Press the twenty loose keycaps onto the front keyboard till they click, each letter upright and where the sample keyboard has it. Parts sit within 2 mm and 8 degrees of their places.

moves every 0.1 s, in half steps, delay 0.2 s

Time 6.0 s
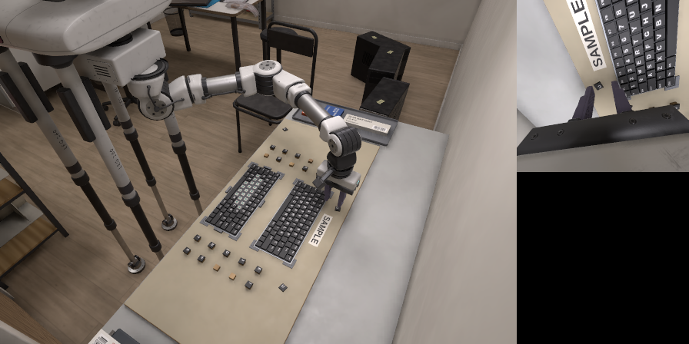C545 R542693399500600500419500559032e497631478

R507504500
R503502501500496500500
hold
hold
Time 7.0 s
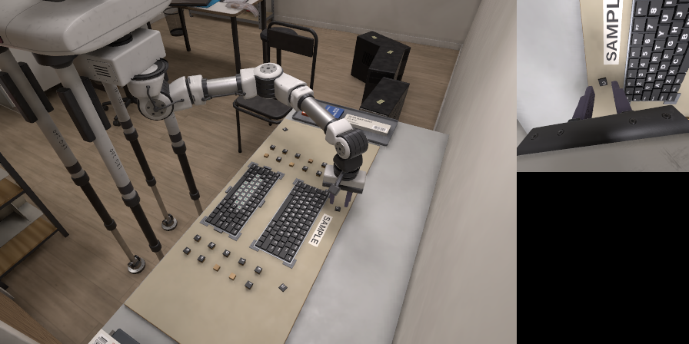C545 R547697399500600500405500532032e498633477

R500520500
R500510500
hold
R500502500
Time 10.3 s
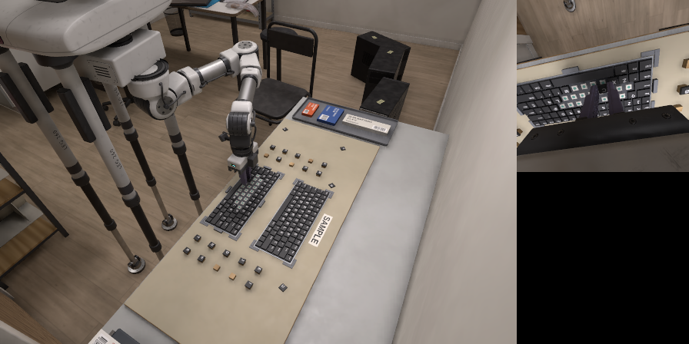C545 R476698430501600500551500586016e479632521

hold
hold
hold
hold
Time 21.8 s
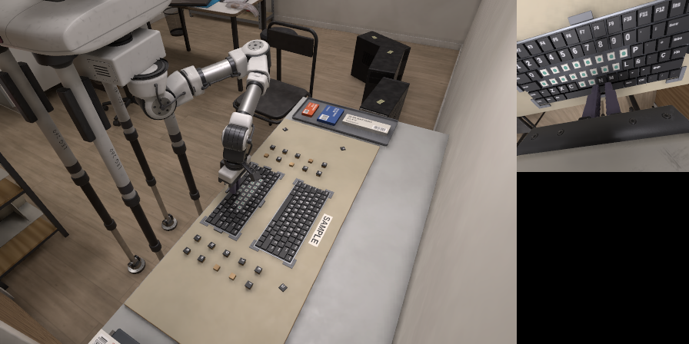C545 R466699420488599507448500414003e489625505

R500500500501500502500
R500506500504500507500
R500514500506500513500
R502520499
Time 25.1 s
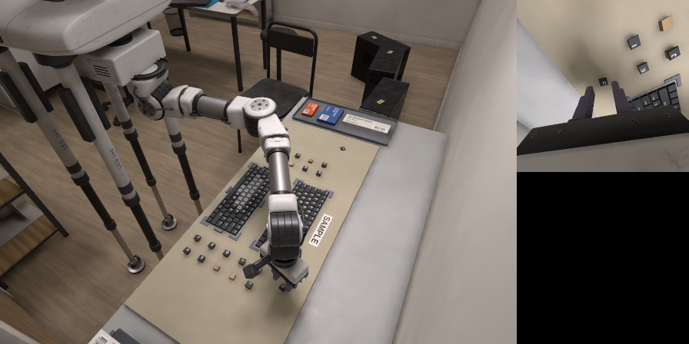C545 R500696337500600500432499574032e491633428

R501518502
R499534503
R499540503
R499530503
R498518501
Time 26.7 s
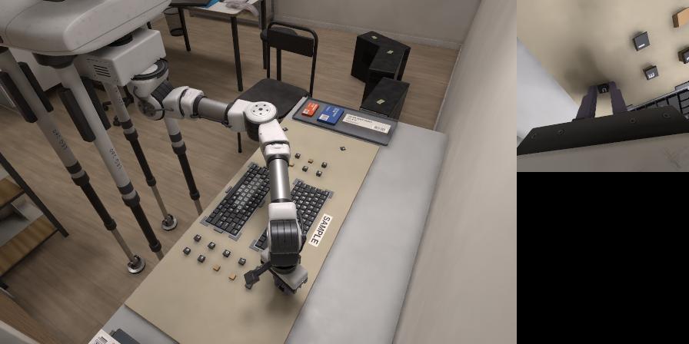C545 R500704338500600500432500573017e491637428

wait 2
R500478500
R498458504500502500500
R492454527500512500500
R480468557500526500500
R470482585500542500500
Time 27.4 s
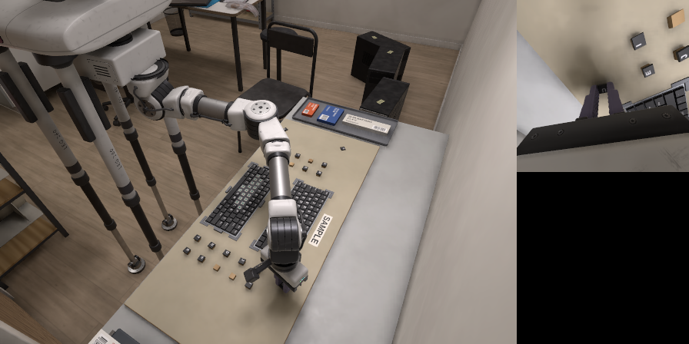C545 R500701338500600500432500573016e491635429

R464488601500552500500
R461494611500556500500e521498611
R460498613500556500500e515504608
R460502613501556502500
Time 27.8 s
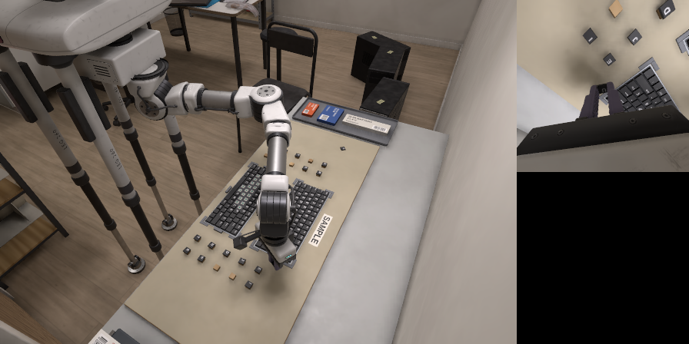C545 R496695350500600500449500586016e496631445

R460502613503556501500
R459502612503556501500
R459502612501556502500
R459504612501556502500
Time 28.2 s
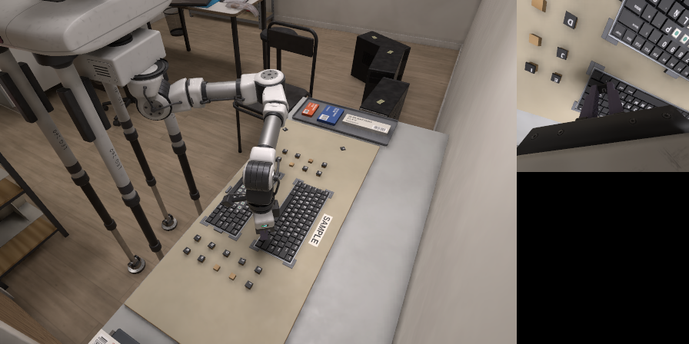C545 R488695376501600499491501600016e498631467

R461508611501554502500
R463514607503552501500
R465520596501548502500
R476522564501534502500
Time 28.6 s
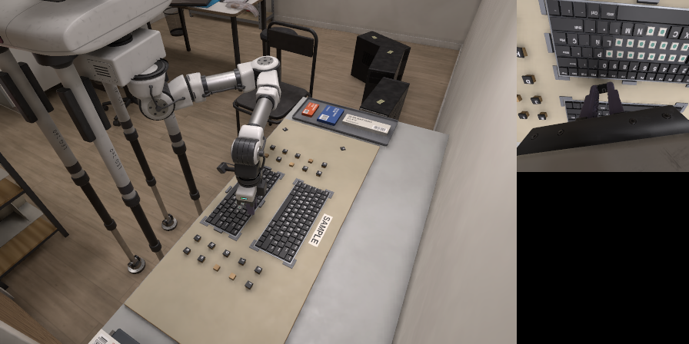C545 R480695398500600499529501596016e495631489

R488518532500516500500
R497510509
R499504503
R500502500501500502500
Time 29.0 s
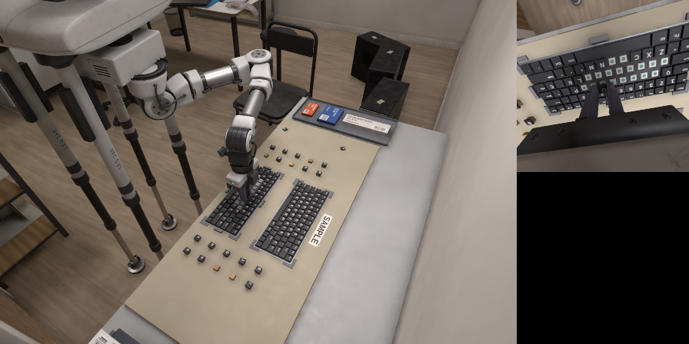C545 R476699412500600499551500586016e490632503

hold
R500500500
hold
hold
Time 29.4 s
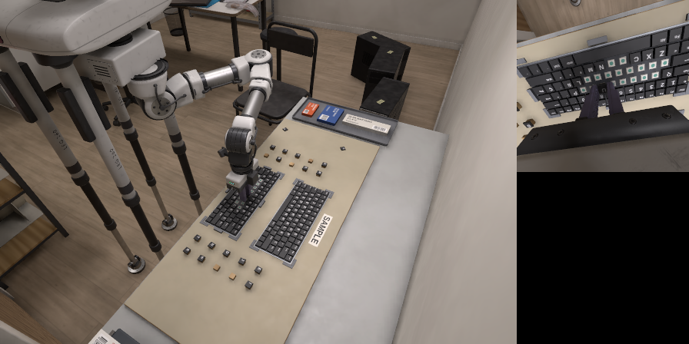C545 R475700413500600500551500586016e490633503

hold
R502506499
R502512499
R501512497
R501508497
R500506500
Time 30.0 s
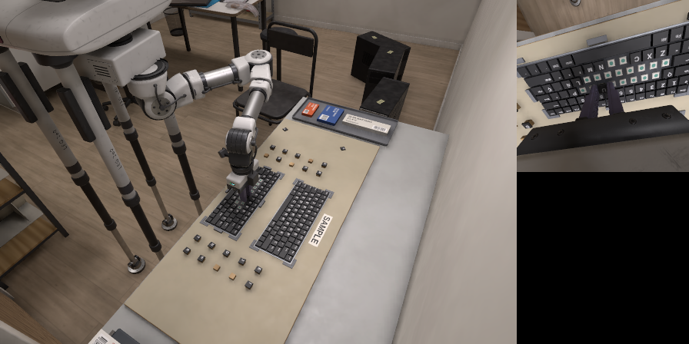C545 R476701413500600500551500586016e490633503

R500504500500500500505
hold
hold
hold
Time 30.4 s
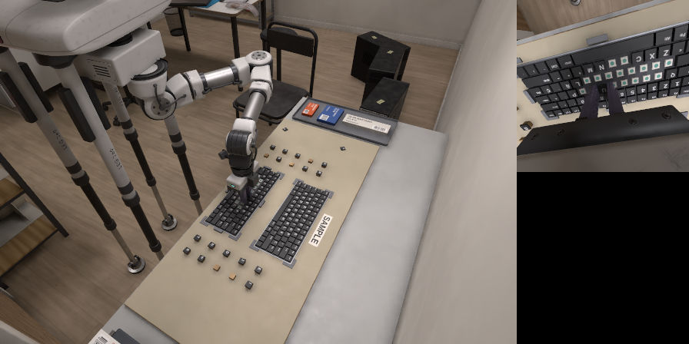C545 R476702412500600500551500586016e490634502

hold
hold
R494492509509500513500
R487482513514500524479
R488482508512500521500
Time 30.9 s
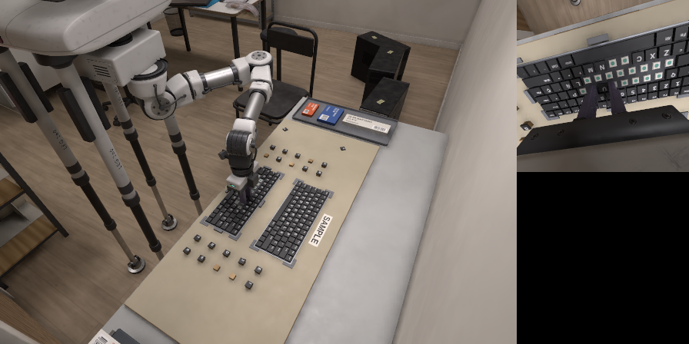C545 R476702412500600500551500586021e490634502

hold
hold
hold
hold
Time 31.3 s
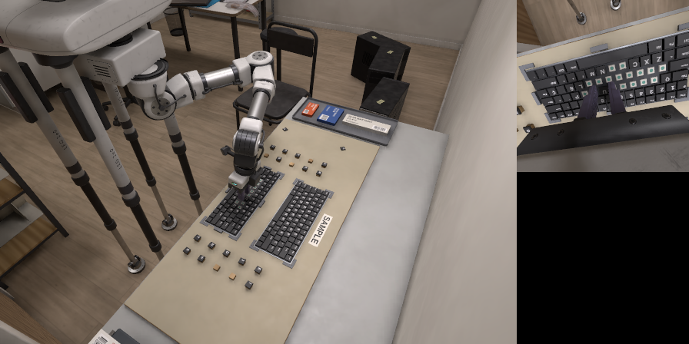C545 R474699414488599507551500586013e491633500

hold
R500506500504500507500
R500514500506500513500
R502520499505500511500
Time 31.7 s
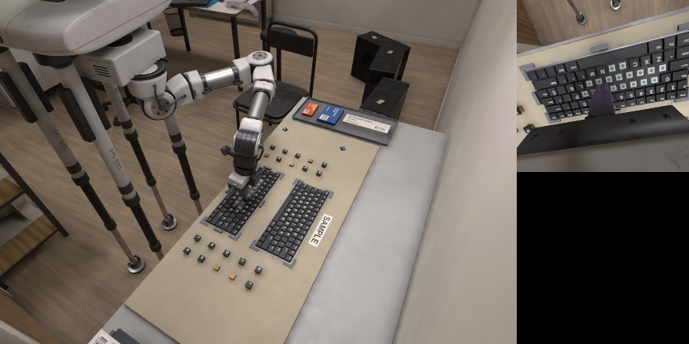C545 R474699414488599507551500586000e491633500

R500522500
R500518500
R500520500
hold
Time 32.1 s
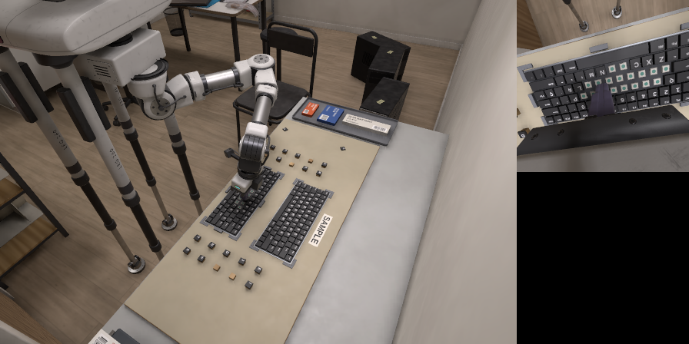C545 R474701414482598510551501586000e492635499

hold
R500500500
R502482503502498499532
R509468520502484496500
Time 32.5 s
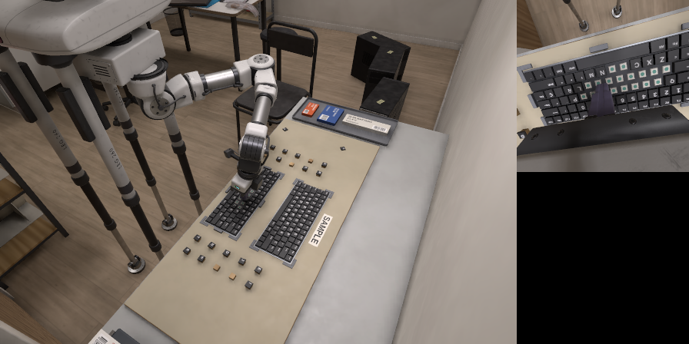C545 R474702414482598510552501586000e492635499

R517460544503466491500
R532470573504440485500e454474586
R541482593505422482500e435474604
R546492604503414483500
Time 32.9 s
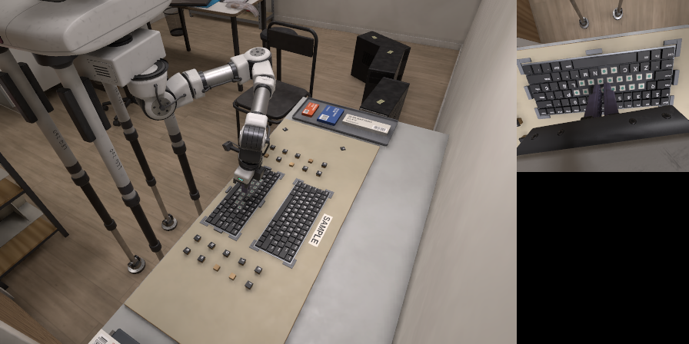C545 R476696420485598509537497593013e490631503

R544496605502414484500
R546500604500412486500
R546502604500412486500
R547500606498412487500
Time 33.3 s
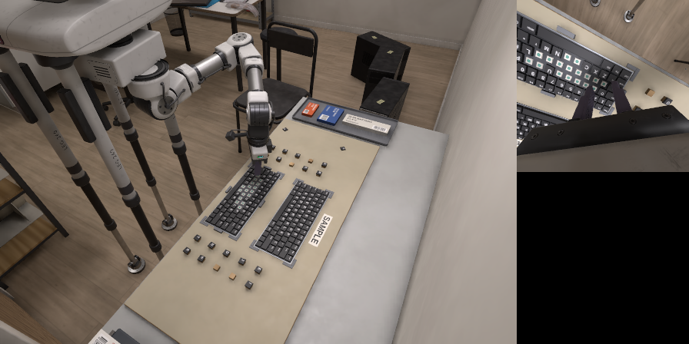C545 R486694440493600504478495597032e475627525

R546500604498412489500
R549500605498412494500
R548500603501412497500e432504539
R546500604500412500500e443502526
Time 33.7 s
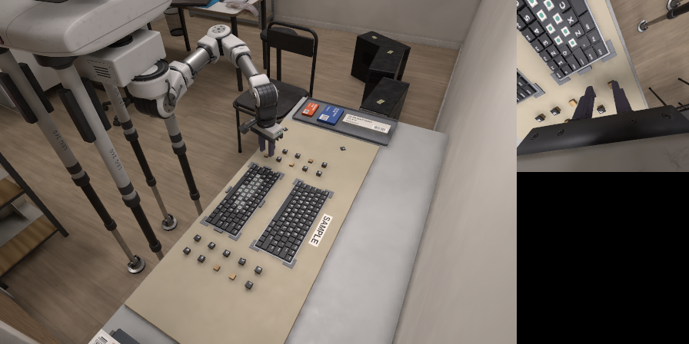C545 R496694462500600500424500566032e455625541

R546502604501414502500e449500525
R547502606501414502500
R548502603500414500500
R541506590502424499500
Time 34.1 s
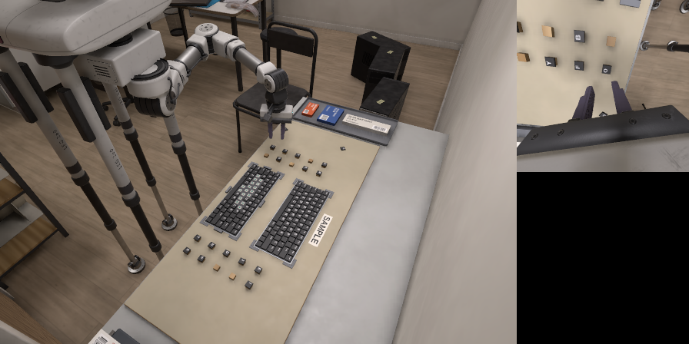C545 R506694483500600500400500510032e443625547

R533508574502438499500
R522510550502458499500
R513508530500474500500
R506504513
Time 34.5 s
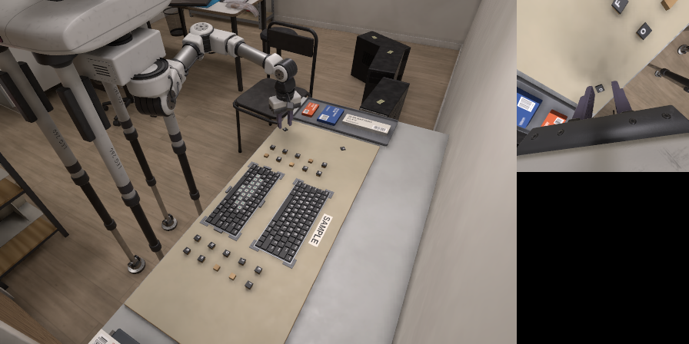C545 R514695500500600500408500460032e437625549

hold
hold
hold
hold
R498518501500496500500
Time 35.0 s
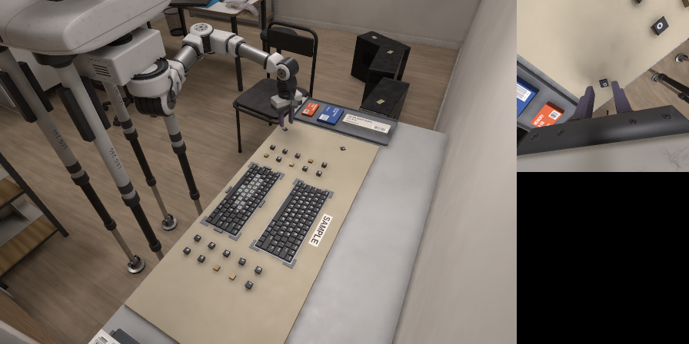C545 R515696503500600500411500454032e437626550

R495534503500492500500
R495538503
R498530504500496500500
R499518503
R500510500
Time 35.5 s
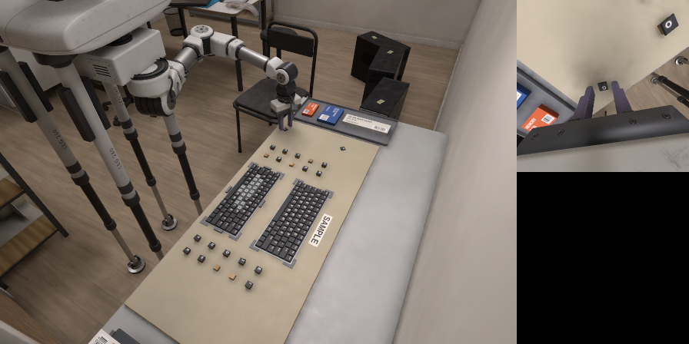C545 R514701503500600500413500451032e437628550

hold
hold
R502502499
R500500500500500500483
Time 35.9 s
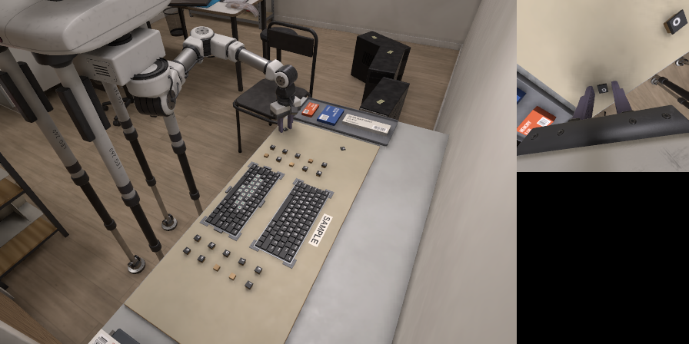C545 R514704504500600500414500450032e437629550

hold
hold
hold
hold
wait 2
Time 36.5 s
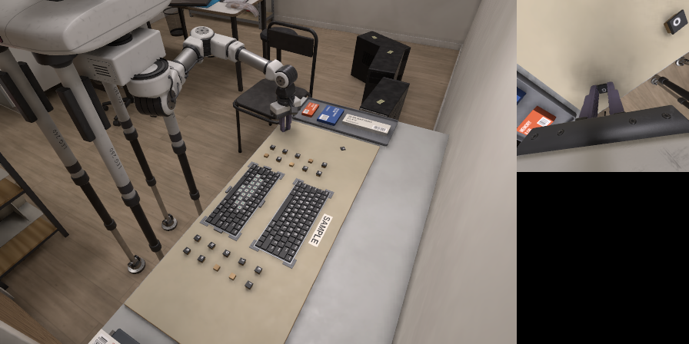C545 R514704504500600500414500450017e437629550

hold
R500478500
R499460496500504500500
R489456473500524500500
R474468447500548500500
R464480421500574500500
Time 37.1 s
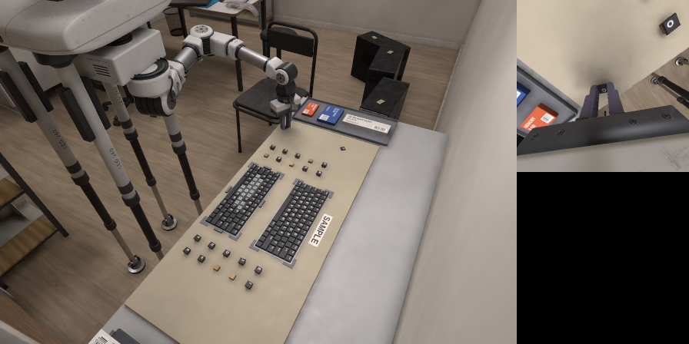C545 R514700504500600500413500450016e436627550

R457488404500590500500
R453496394500598500500e534508489
R452500393500598500500
R451500395500598500500
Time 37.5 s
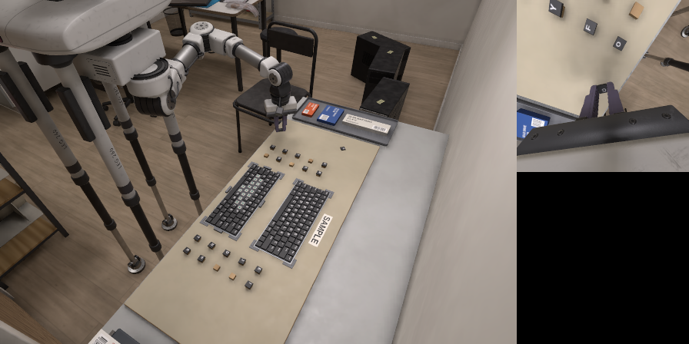C545 R508695489500600500400500494016e439624549

R451500395500598500500
R453500394498598501500
R453500394499598503500
R453500394501598502500
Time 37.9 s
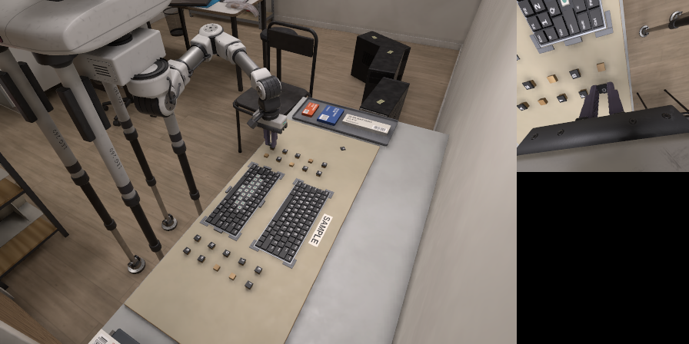C545 R497694468501600500420500560016e449625545

R451502395500598500500
R453504394498598501500
R454506396498596501500
R455514400498592501500e582520414
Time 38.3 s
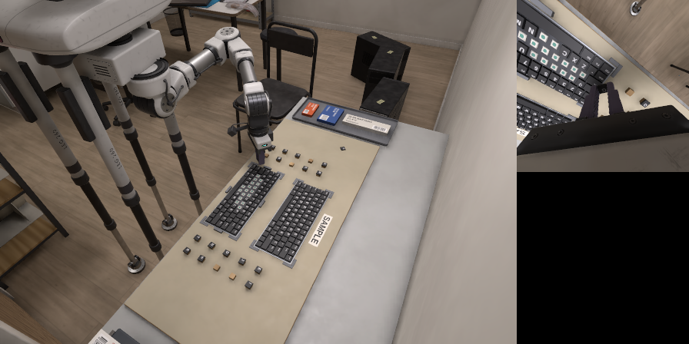C545 R487694446500600501477499597016e465625534

R459520410500584500500
R473522439500556500500
R487518470498528501500
R497510492497508499500
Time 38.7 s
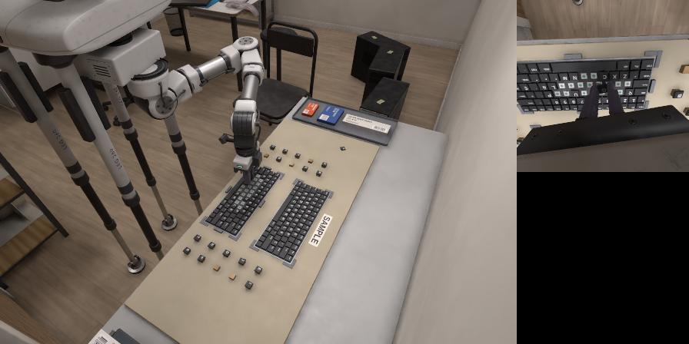C545 R479697428500600500534500594016e482628517

hold
R500500500500500500500
hold
hold
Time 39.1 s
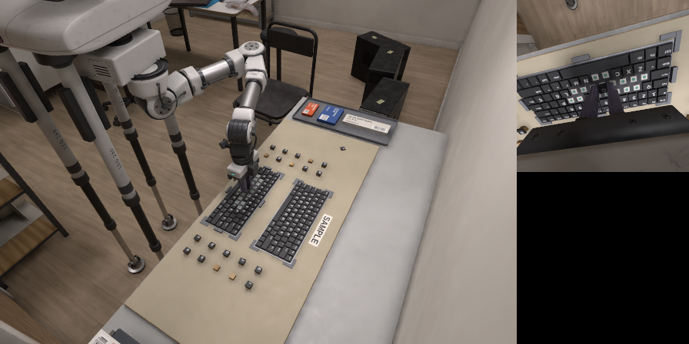C545 R476700422500600500552500586016e485630513

hold
R500506500
R502510499
R502512499
R500510500
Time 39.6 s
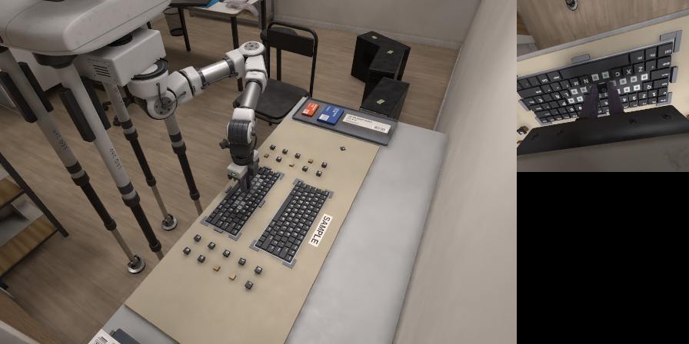C545 R476700422500600500552500586016e485630513

hold
R500502500500498500505
hold
R500500500500500500500
